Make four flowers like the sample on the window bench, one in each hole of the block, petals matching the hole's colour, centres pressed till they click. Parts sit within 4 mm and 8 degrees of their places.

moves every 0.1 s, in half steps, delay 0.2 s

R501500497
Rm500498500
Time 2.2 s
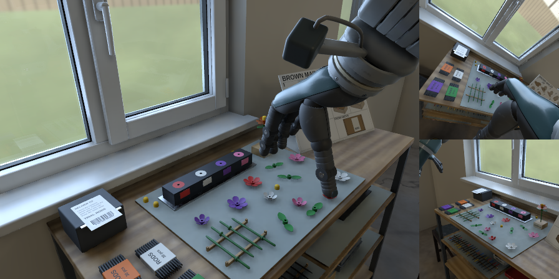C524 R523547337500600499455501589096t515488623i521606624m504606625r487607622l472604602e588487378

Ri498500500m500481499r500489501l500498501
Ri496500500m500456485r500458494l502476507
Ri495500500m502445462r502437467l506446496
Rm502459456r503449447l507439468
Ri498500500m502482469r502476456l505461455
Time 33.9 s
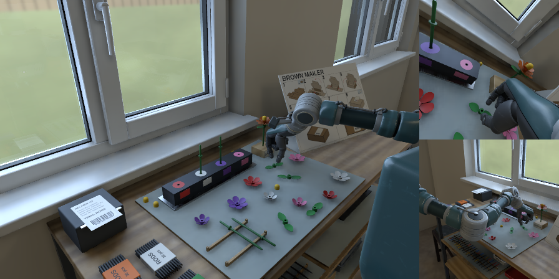C524 R548620472500600500454500589008t515530624i515564625m507543575r490541566l479539560e634572412

R498512497
R498504497
hold
Rt500501500i500498500
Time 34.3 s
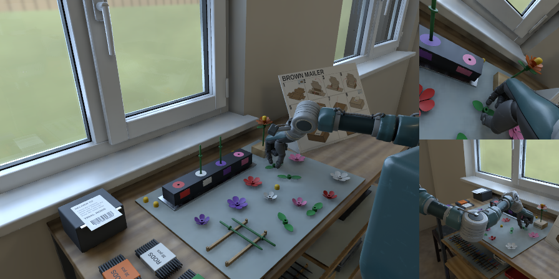C524 R548623473500600500454500589008t515530624i515564625m507543575r490541566l479539560e634573412

Rt500503500i500496500
hold
Rt500503500i500496500
Rt500503500i501496500
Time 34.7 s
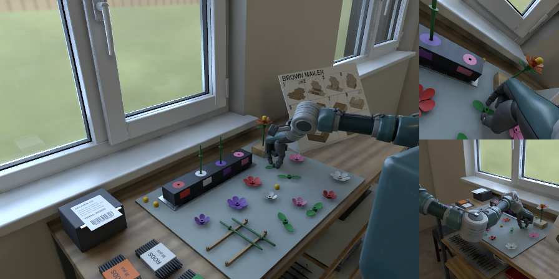C524 R548624472500600500454500589006t515532624i515561625m507543575r490541566l479539560e634573412

Ri501496500
Rt500499500i500499500
Rt500503499i500497498m500500498r500500499l500501498
Ri500497499m500500497r500500497l500500498
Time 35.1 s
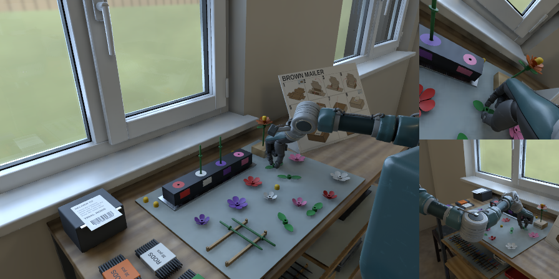C524 R548624472500600500454500589002t515533624i516559626m507543575r490541566l479539560e634573412

Rt501505499i501496499m500500497l500500497
Rm500500497r500500497l500500498
Rm500500497r500501498l500501498
Rm500500497r500501498
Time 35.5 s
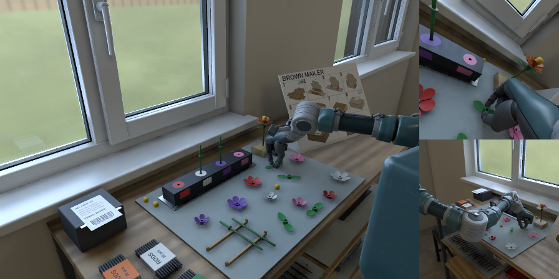C524 R548624472500600500454500589002t515534624i516558625m507543572r490540563l479539557e634573412

R501496497l500501499
R498486497
R495470496502498499500
R484444494502494499500
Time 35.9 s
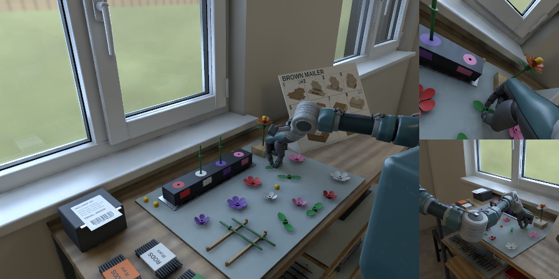C524 R548623472500600500454500589002t515534624i516558625m507543569r490541561l478540555e634573412

R470424491500492500500
R453416485500488500500
R439420480500486500500
R428424477500486500500e446468520
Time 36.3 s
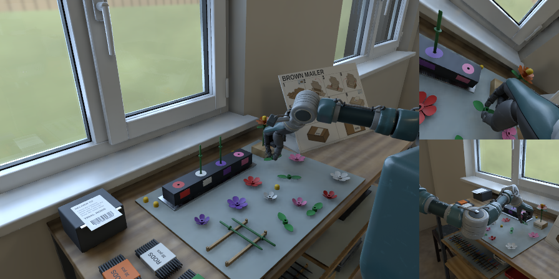C524 R544611471500600500450500587002t515534624i516558625m507543569r490541561l478540555e630568415

R423430476500486500500
R417436475500486500500
R414442474500486500500
R412448474500486500500
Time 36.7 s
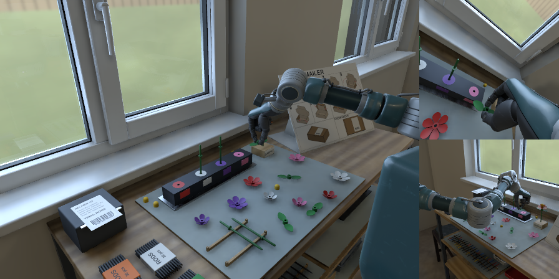C524 R529596467500600500441500581002t515534624i516558625m507543569r490541561l478540555e618562418

R413456472500486500500
R423468476500488500500
R435480480501490502500
R455496486e463494498
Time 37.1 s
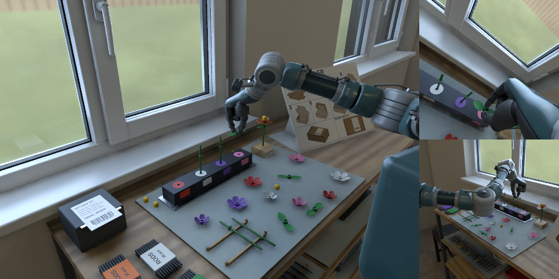C524 R511586463500600500434500575002t515534624i516558625m507543569r490541561l478540555e602558420

R475506490e480498499
R490506495e490500499
hold
hold
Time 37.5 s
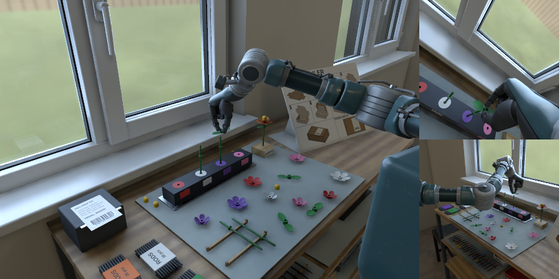C524 R502586461500600500431500573002t515534624i516558625m507543569r490541561l478540555e597557419

hold
R500506496503498501500
R498510497504498502500
R498514497
R498512497
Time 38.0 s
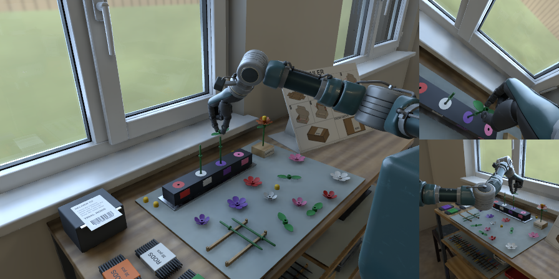C524 R502587460499600501431499572002t515534624i516558625m507543569r490541561l478540555e598558419

R500516496
R501520497
R499528498
R499530498
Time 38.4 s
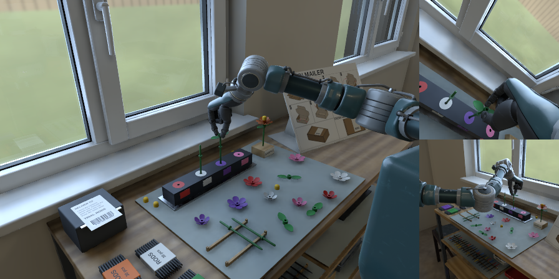C524 R502590460499600502430498572002t515534624i516558625m507543569r490541561l478540555e598560419

R498526497
R498520497
R498510497
hold
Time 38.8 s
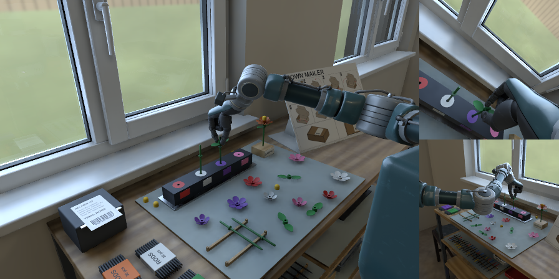C524 R502596460499600502431498572002t515534624i516558625m507543569r490541561l478540555e599563419

hold
hold
Rt501502500i500498500
Rt499500500i500499500
Rt500499500i500501500
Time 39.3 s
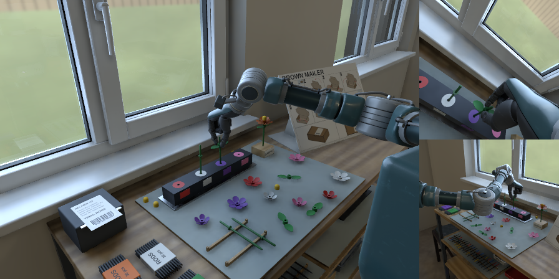C524 R502597460499600502430498572002t516534624i516558625m507543569r490541561l478540555e599563419

Rt500498500i500502500
Rt500498500i500503500
Rt500497500i500503500
Ri499504500m500500502r500500502l500500501
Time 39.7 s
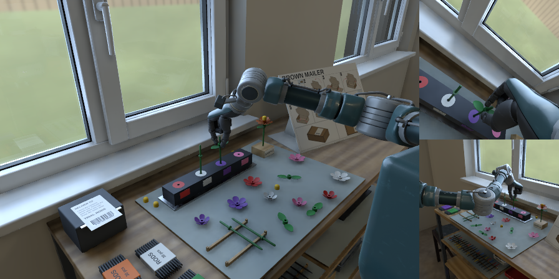C524 R502597460499600502431498572004t515532624i516560626m507543568r490541561l478540555e599563419

Ri499504500m500499503l500500502
Rt500499500m500500504
Rr500500502l500500502
R501492497m500500502r500500502
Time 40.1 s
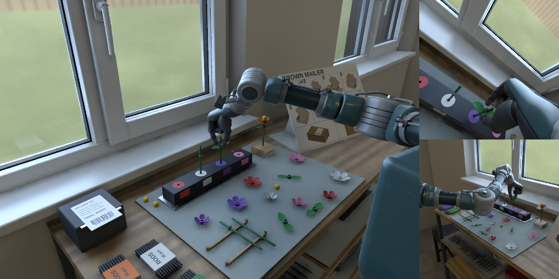C524 R502597460499600502431498572009t515530624i516564626m507543571r490541562l478540557e599563419

R501478497m499500502
R505456497500502500500i500499500r500499502
R516436495500506500500l501499501
R542440492500514500500e530470507
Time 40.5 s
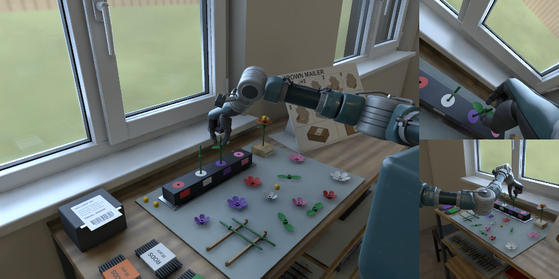C524 R502594460499600502431498572010t515529624i515565626m506543574r490541564l478540558e599561419

R572464490500526500500e558482505
R592492488499534498500
R597510488499538498500
R594520487499538498500
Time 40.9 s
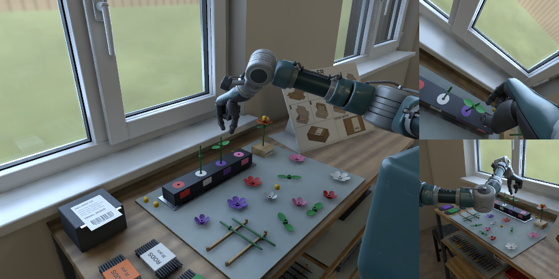C524 R513585459498600502441498581009t515529624i516564626m506543574r490540566l479539559e609558420

R591530487499538498500
R590536488499538498500
R585544488499538498500
R581552489499538498500e554514484
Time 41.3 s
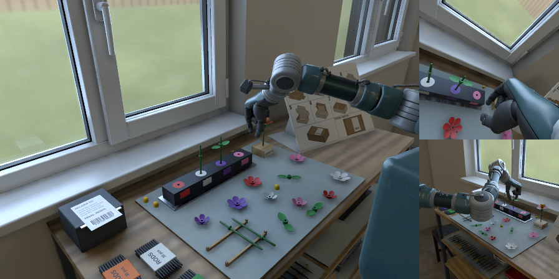C524 R532589457499600502465498594009t515529624i516564626m506543574r490540566l479539559e624561418

R575560490499538498500
R564566492499538498500
R551570494499534498500
R534566494499528498500
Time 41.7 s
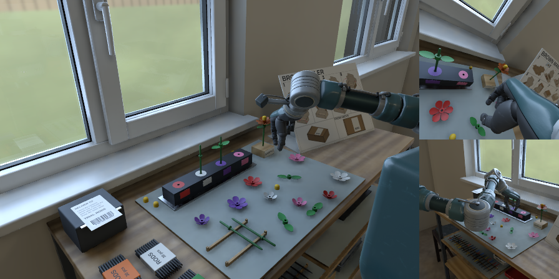C524 R549601455500600501492499600009t515529624i516564626m506543574r490540566l479539559e634565414

R520558494499522498500
R509544496500516500500
R505534497500510500500
R503520498
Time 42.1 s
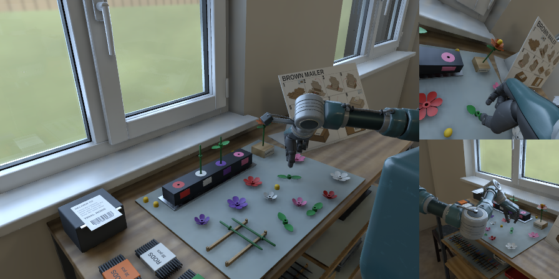C524 R556614454500600500511500599009t515529624i516564626m506543574r490540566l479539559e635571412

hold
R499500498
hold
hold
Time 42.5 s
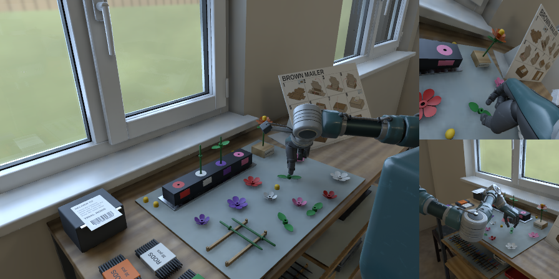C524 R556618454500600500514500599009t515529624i516564626m506543574r490540566l479539559e635572412

R499512498
R497524499
R497530499
R498524497
R500514496
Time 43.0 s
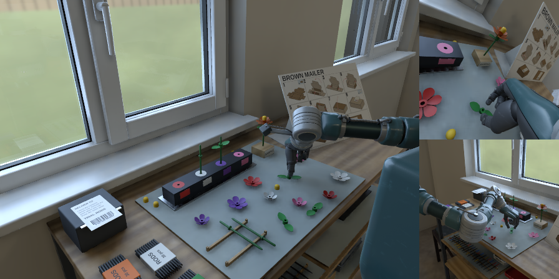C524 R556621454500600500513500599009t515529624i516564626m506543574r490540566l479539559e635574412

hold
hold
Rt500502500i500496500
Rt500504500i500494500
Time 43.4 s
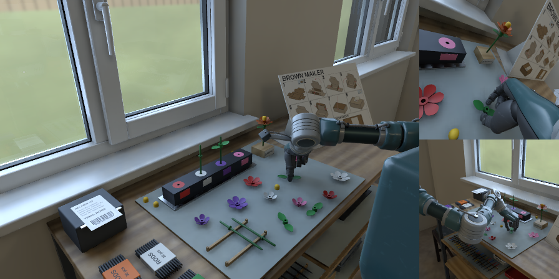C524 R556624454500600500513500599009t515529624i516564626m506543574r490540566l479539559e635575411

Rt500504500i500493499
Rt500504500i501493499
Rt500504500i501494500
Rt500503499i500497499
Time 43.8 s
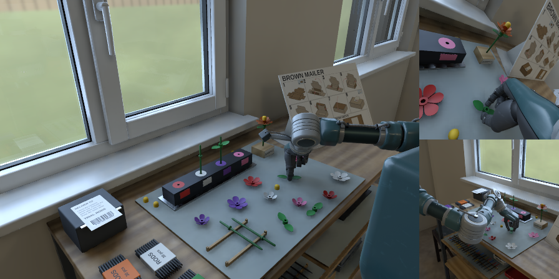C524 R556624454500600500513500599003t515532624i516559626m506543574r490540566l479539559e635575411

Rt500504498i500496498m501500497r500500497l500500498
Rt501507498i501494498
Ri501493499m500500497r500500497l501500497
R499498498t500507499m500500497r500500497
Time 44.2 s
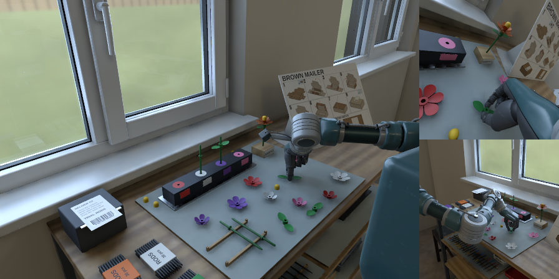C524 R556624454500600500513500599002t515533624i516557625m506543573r490540564l479539558e635575411

hold
R499496498t500506499i501494498m500500497r500501498l500501499
R498484497
R492466495500496500500e499482506
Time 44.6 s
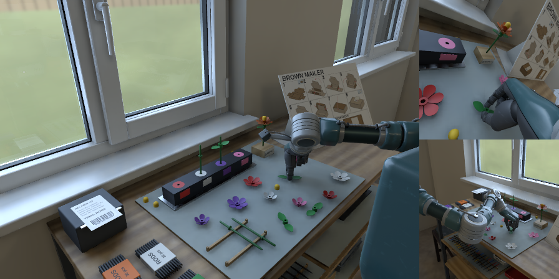C524 R556624454500600500513500599001t515534625i516556626m506543569r490540561l479539556e635575411

R472442494500484500500e489472512
R451424491500474500500e478468517
R430418488500466500500
R416424487500464500500
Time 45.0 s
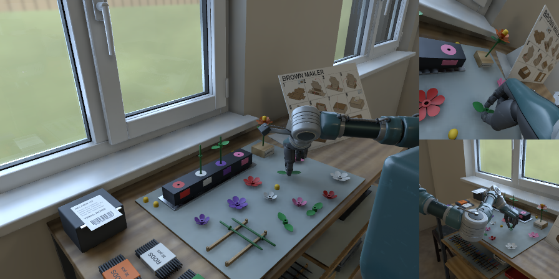C524 R553615454500600500506500600001t515533625i516556626m506543568r490541561l479540555e632570414

R408432486500462500500
R403438486500462500500
R399444484501462502500
R397448483501462502500e429470512
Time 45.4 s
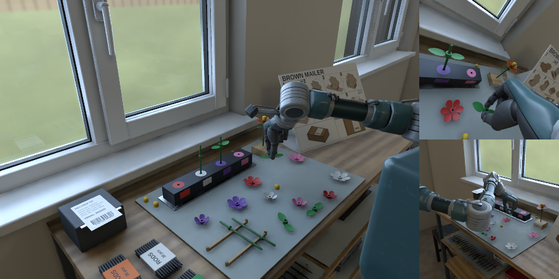C524 R535600452501600500480500598001t515533625i516556626m506543568r490541561l479540555e620565418

R395452484500462500500t502506498
R395456484500462500500
R392464484501462502500
R395470484501464502500
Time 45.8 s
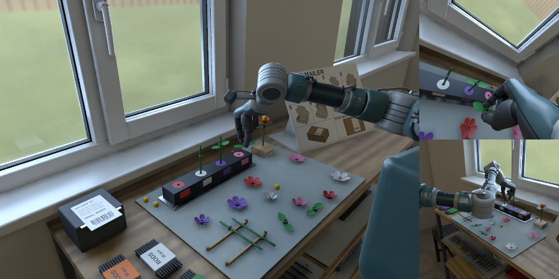C524 R514590449501600500455501589001t515534625i516556626m506543568r490541561l479540555e604559420

R407480484501468502500
R422490486501476502500
R447504491501486502500
R470512493500492500500
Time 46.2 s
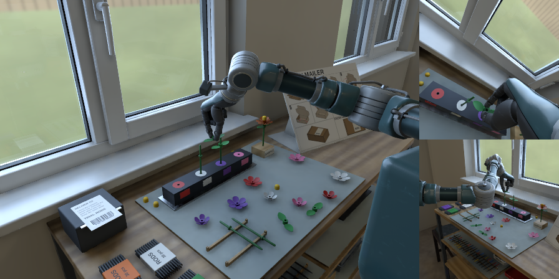C524 R493584447500600500434500575001t516534624i516557626m506543568r490541561l479540555e588556418

R488510496
R496504498501500502500
hold
hold
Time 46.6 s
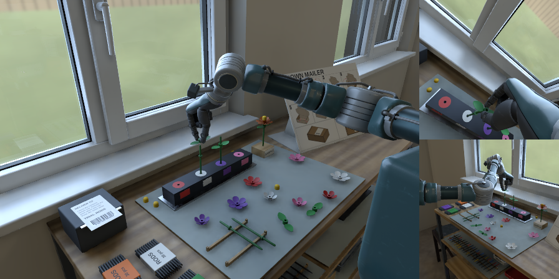C524 R487586446501600500431500572001t516534624i516557626m506543568r490541561l479540555e585557417

R499502498503498505500
R499506498506498510500
R501510497505498508500
R500512496
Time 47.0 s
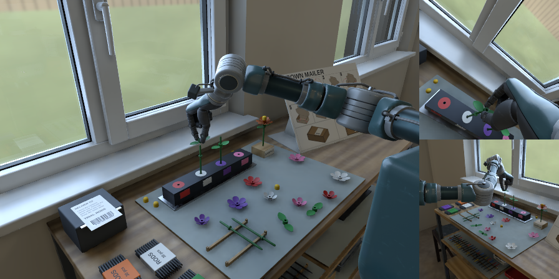C524 R487587446498600502430497571001t516533624i516557626m506543568r490541561l479540555e587559417

R498516497e500504500
R498520497e500504500
R498524497
R500532496
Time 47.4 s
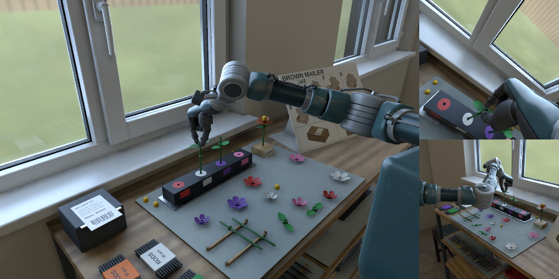C524 R487590446495600504430494571001t516533624i516557626m506543568r490541561l479540555e588560417

R498530497
R498524497
hold
hold
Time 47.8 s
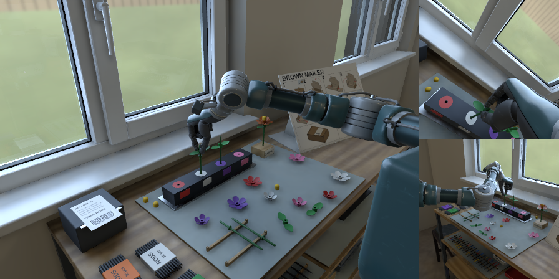C524 R487596446495600504430494571001t516533624i516557626m506543568r490541561l479540555e588563417

R501498497
hold
Rt500504499i500496498
Rt500501500i500499500
Rt500499500i500501500
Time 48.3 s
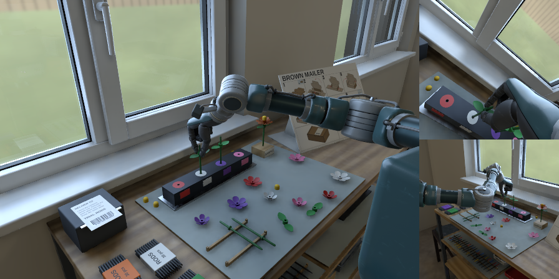C524 R487597446495600504430494571001t516533624i516557626m506543568r490541561l479540555e589564417

Rt500499500i500501500
Rt500498500i500502500
Rt500498500
Rt500495500i499507500m500500501r500500501l500500501
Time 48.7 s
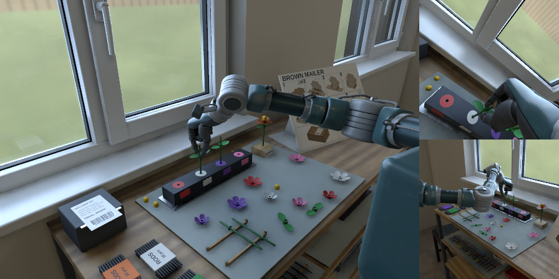C524 R487597446495600504430494571004t516532625i516558626m506543568r490541561l479540555e589564417

Rt500496500m500500502r500500502l500500502
Rt499499500i499505499m500500502r500499504
Rt500501500m500500502l500500502
Rm500500502l500500502
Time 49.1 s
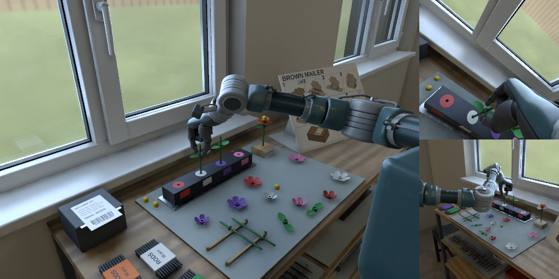C524 R487597446495600504430494571011t515527625i515564626m506543569r491541562l479540556e589564417

Rm500500502r500500502
R499496498m500500502
R499486498m500500502l500499501
R500470496t500497500i500502500m500500502
R509448487t500492500i500508500
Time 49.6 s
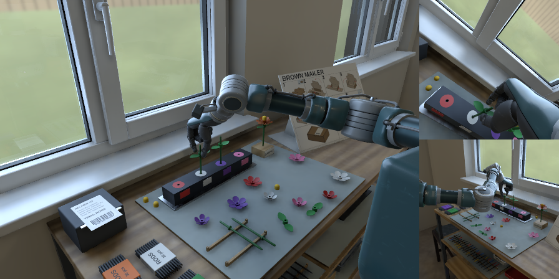C524 R487596446495600504430494571010t515529625i515565625m507543572r491540566l478540559e588563417

R522436474t500487500i500513500
R546460454499504498500t500485500i500515500e537484510
R563498436498506497500i500510500e553502509
R572532430498506497500e563522505
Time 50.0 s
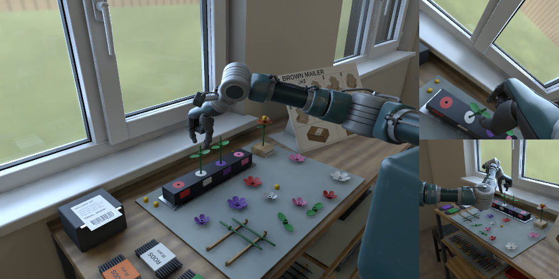C524 R490586443495600504430494571025t515519625i515575625m507543574r491540566l478539559e592559418

R568550432498506497500e558530501
R560566438497506495500
R551576446497506495500
R540582458497506495500
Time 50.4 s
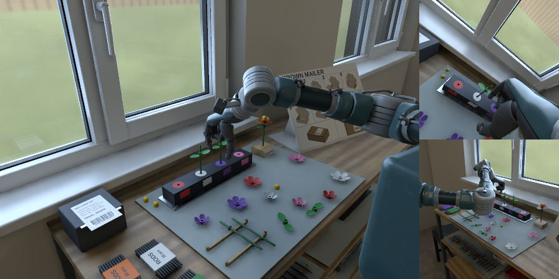C524 R504593429497600503433496574036t515511625i515582625m507543574r491540566l478539559e605564419

R528582470498504497500
R516572480498504497500
R509558487
R503542493
